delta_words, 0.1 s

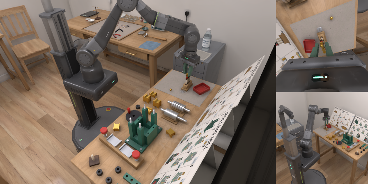R 243 636 908, 0 100 0, -63 0 78, 22. Base. Camera 753, -5 64 77, 100 7 0

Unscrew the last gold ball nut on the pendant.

R right 0 tipaway 0 close 22 B500500500
